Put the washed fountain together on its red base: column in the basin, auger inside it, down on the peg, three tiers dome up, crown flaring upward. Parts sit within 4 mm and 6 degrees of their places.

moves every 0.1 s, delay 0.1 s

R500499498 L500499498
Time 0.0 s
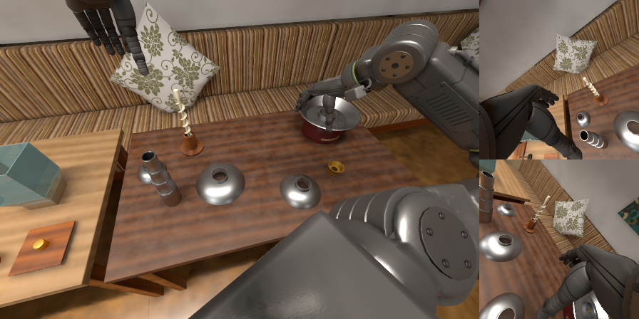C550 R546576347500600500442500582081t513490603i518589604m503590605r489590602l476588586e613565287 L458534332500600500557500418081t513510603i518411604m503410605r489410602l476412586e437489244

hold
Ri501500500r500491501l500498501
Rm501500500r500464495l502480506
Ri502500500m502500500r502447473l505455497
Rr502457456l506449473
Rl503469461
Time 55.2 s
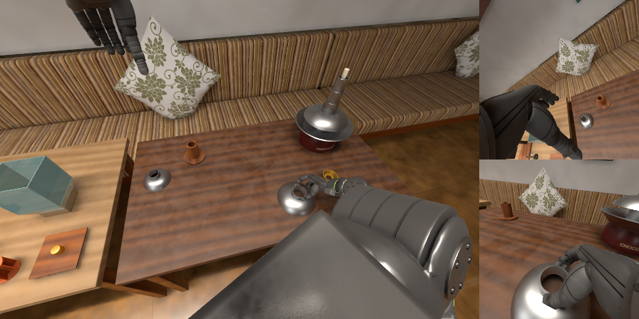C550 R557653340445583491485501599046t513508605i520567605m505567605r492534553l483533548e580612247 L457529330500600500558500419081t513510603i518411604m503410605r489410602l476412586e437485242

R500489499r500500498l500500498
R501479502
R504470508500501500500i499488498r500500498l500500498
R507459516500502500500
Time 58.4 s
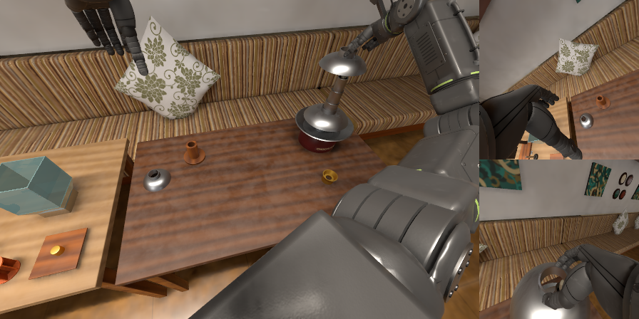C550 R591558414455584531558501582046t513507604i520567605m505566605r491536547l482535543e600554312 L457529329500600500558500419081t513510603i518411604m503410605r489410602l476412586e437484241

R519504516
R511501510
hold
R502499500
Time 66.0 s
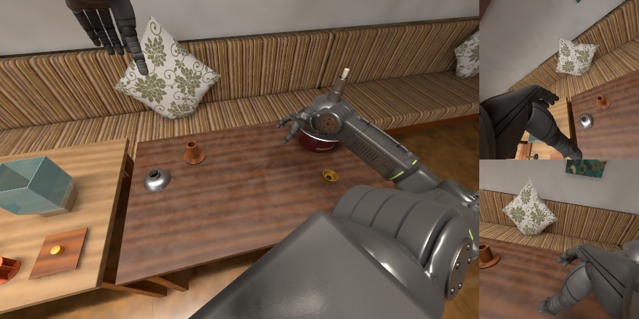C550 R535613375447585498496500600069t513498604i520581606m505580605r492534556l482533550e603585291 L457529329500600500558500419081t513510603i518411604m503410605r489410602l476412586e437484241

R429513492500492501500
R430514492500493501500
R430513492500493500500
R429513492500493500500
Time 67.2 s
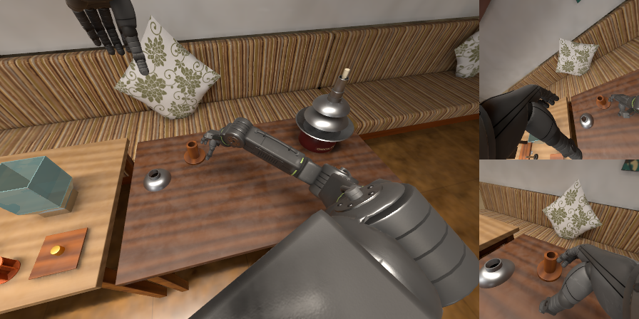C550 R462628369449585484471500596069t513498604i520581606m505580605r492534556l482533550e554606316 L458529329500600500558500419081t513510603i518411604m503410605r489410602l476412586e438484241

R429516491500494500500
R430517491501494500500
R431519491501494500500
R435521490501495500500
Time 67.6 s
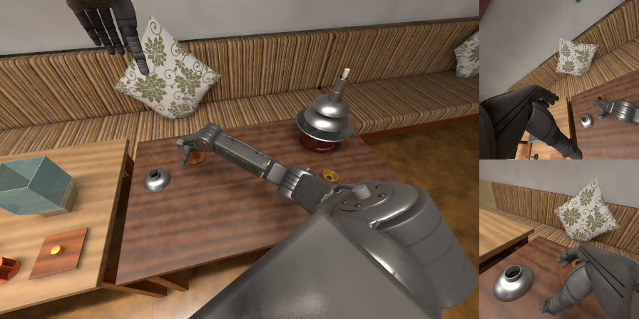C550 R442633367451585481465501594069t513498604i520581606m505580605r492534556l482533550e538607317 L458529329500600500558500419081t513510603i518411604m503410605r489410602l476412586e438484241

R445521490501496501500
R457519491
R472515493501498500500
R484511495
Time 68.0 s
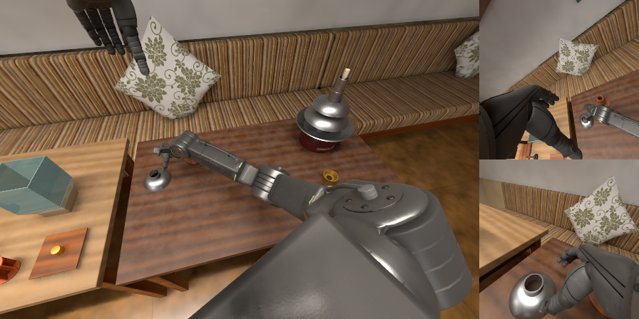C550 R422641364451585479460500592069t513498604i520581606m505580605r492534556l482533550e518605315 L458529329500600500558500419081t513510603i518411604m503410605r489410602l476412586e438484241

R493506497
R497503498500500500500
hold
hold
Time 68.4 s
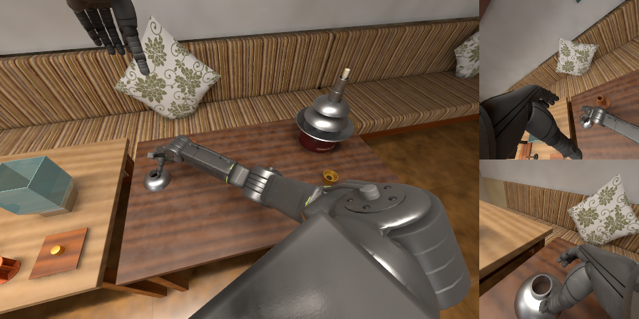C550 R419643363452585478459500591069t513498604i520581606m505580605r492534556l482533550e516604314 L458529329500600500558500419081t513510603i518411604m503410605r489410602l476412586e438484241

hold
hold
hold
R501499500
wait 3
R497506498t500505500i500497500m500496500
R493513496t500506500i500496500m500495500
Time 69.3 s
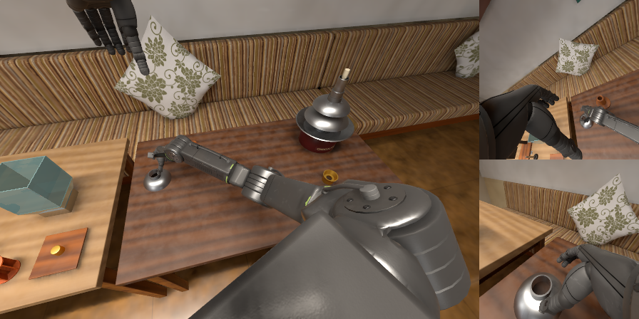C550 R419644363452585478459500591068t513499604i520580606m505579605r492534556l482533550e515604314 L458529329500600500558500419081t513510603i518411604m503410605r489410602l476412586e438484241

R489520493i500496500m500495500
R486523492i500496500m500497500
R488521493t500505500i500499500m500498500
R490516494t500512500i500496500m500495499r500500498l500500499
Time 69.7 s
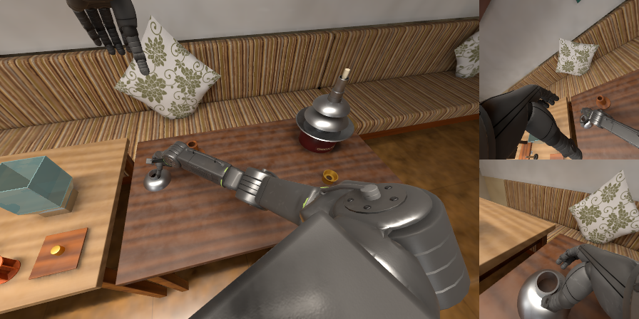C550 R414651362452585478459500591057t513505604i520575606m505574605r492534556l482533550e510603312 L458529329500600500558500419081t513510603i518411604m503410605r489410602l476412586e438484241

R495510496t500500501i500499500m500499500r500499500l500500501
Rt500496500m500501500
Rr500500501l500500501
hold
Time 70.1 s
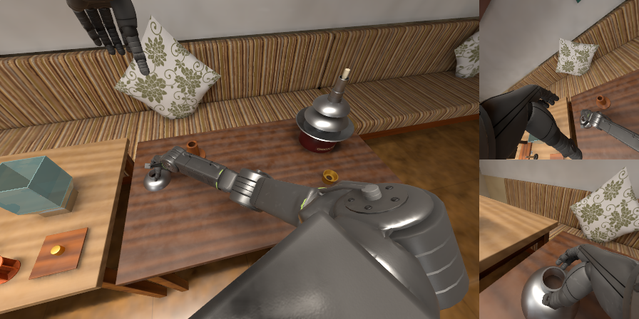C550 R413654361452585478459500591056t513505605i520574606m505573605r492533556l482533551e508603311 L458529329500600500558500419081t513510603i518411604m503410605r489410602l476412586e438484241

hold
R500499498t500505500i500496500m500495500
R499500498
Rt500505500i500496500m500495500
Rt500505500i500496500m500495500
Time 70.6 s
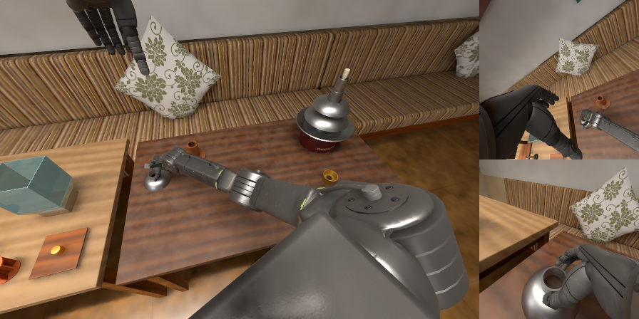C550 R413654361452585478459500591048t513509604i520570606m505569605r492534556l482533551e507603311 L458529329500600500558500419081t513510603i518411604m503410605r489410602l476412586e438484241

Rt500504500i500495500m500495500
R501499499t500504500i500495500m500495500
Rt500499500i500495500m500501500
Rt499500500i500499500m500499500
Rt500509499i499496499m500496499r500500499l500500499
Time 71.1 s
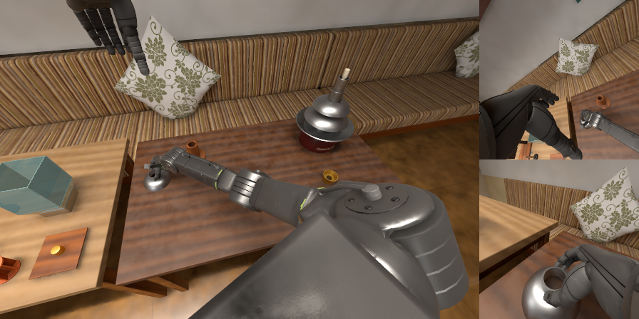C550 R413654361452585478459500591042t513510605i520565606m505566605r492534556l482533551e507603311 L458529329500600500558500419081t513510603i518411604m503410605r489410602l476412586e438484241

Rt501518497i499493498m500492498r500500497l501500498
Rt502523495i499490498m500490497
Rt502521496l501500498
Rt502522495i499489498m499489497r500500498l501500498
Rr500500498
Rr500500498l500500498
hold
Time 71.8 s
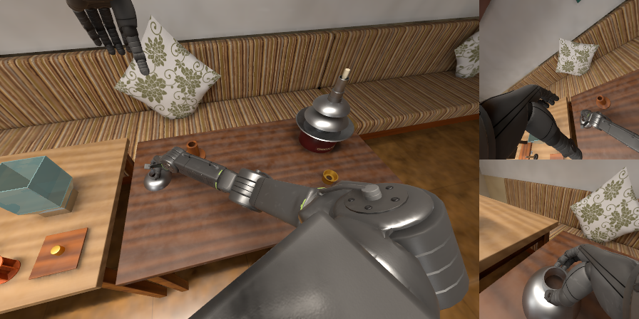C550 R413654361452585478459500591039t513513604i520564605m505565605r492534552l483533547e507603311 L458529329500600500558500419081t513510603i518411604m503410605r489410602l476412586e438484241

R500497499r500500498l500500498e499495502 L501497499
R500490499e499489502 L501491499e500492502
R501481499r500500498l500500498e500481502 L501482498e499484501
R501472499e500476501 L500473498e499477501
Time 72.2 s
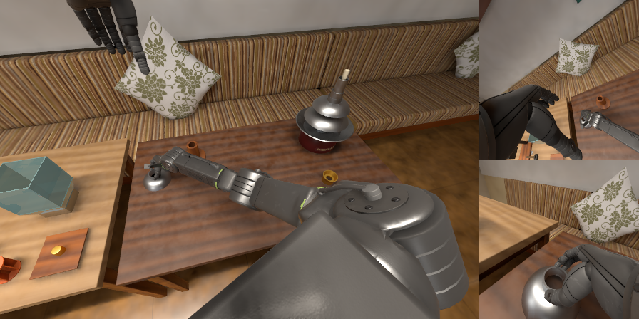C550 R413653361452585478459500591038t513513604i520564605m505565605r492533550l482533545e508602311 L458529329500600500558499419081t513510603i518411604m503410605r489410602l476412586e438484241

R501468498e501473501 L500468498e499475501
R501467498e500473501 L500468498e500474502
R500472499r500501499l500501499e499472500 L500473499e499474502
R501481499e496474499 L500482499e499477502
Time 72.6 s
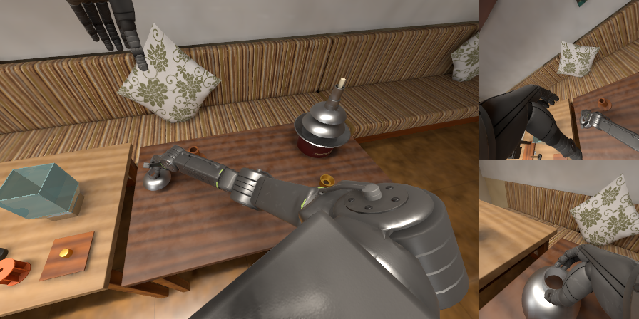C550 R413651361452585479460500592038t513513604i520564605m505565605r492534548l482533544e508601311 L458527329500600500558500419081t513510603i518411604m503410605r489410602l476412586e437483241

R500490499t501521495
hold
Rr499501499l500501500
hold
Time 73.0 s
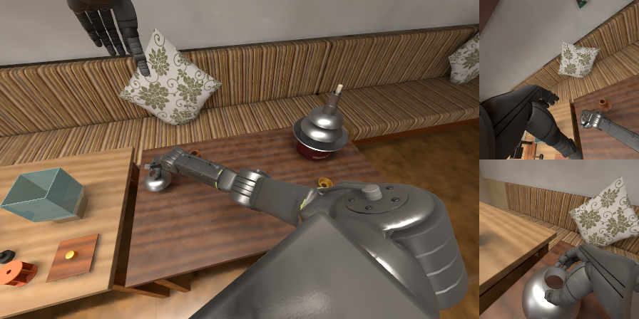C551 R411655361452585478459500591038t512513604i520564605m505565605r492535547l482535543e506603311 L456530329500600500558500419081t513510603i518411604m503410605r489410602l476412586e436485241

hold
R505490502500501501500
R512482505500502501500
R524474513500504500500
R536470521500506500500
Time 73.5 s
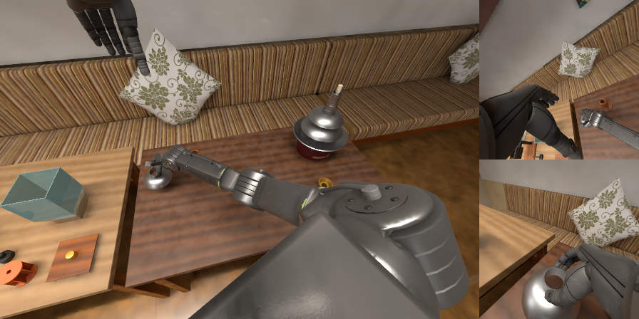C551 R413652362451585479461500592038t512513604i520564605m505565605r491535547l481535543e508604311 L456530329500600500558500419081t513510603i518411604m503410605r489410602l476412586e436485241

R546468527500508500500
R552468531500509500500
R555470531500509500500
R556471532500509500500e542496515
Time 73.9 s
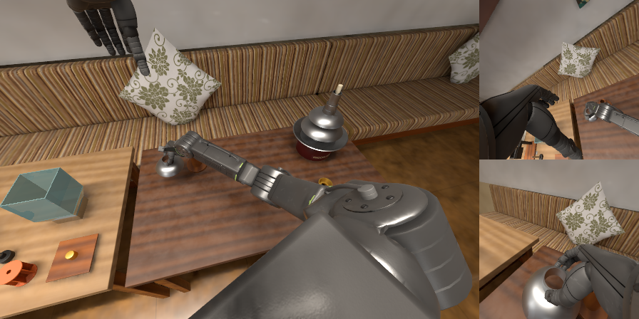C551 R428641371449585484469500595038t512513604i520564605m505565605r491535547l481535543e520606315 L456530329500600500558499419081t513510603i518411604m503410605r489410602l476412586e436485241

R557472531500509500500
R557472531500510499500
R557472530500510499500
R557472529500510499500
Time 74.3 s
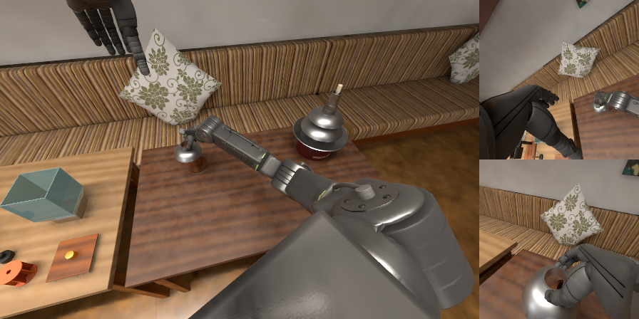C551 R447632382448585489480500598038t512513604i520564605m505565605r491535547l481535543e534605319 L456530329500600500558499419081t513510603i518411604m503410605r489410602l476412586e436485241

R558471528500510500500
R558471526500510500500
R558470524500510500500
R558469523500510499500
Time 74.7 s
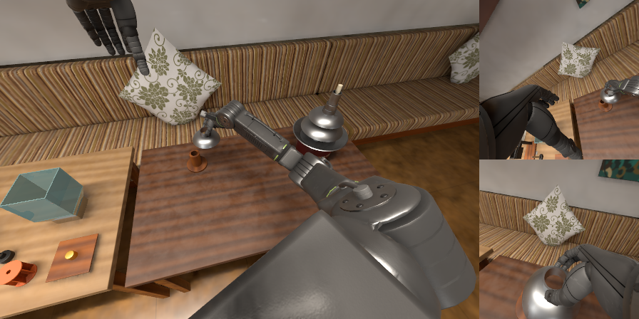C551 R466623392447585495492500600038t512513604i520564605m505565605r491535547l481535543e546602322 L456530329500600500558499419081t513510603i518411604m503410605r489410602l476412586e436485240

R558468521500510499500e535482505
R559467519500511499500
R559467517500511500500
R560466515500511500500
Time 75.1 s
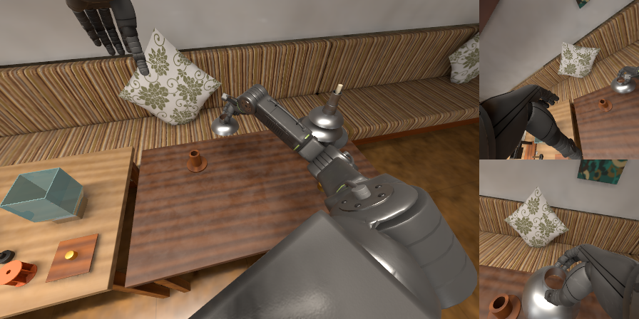C551 R486613400448585502504500600038t512513604i520564605m505565605r491535547l481535543e558596323 L456530329500600500558499419081t513510603i518411604m503410605r489410602l476412586e436485240

R560466513500511500500
R560466511500511499500
R560467509500511499500
R561467508500512499500
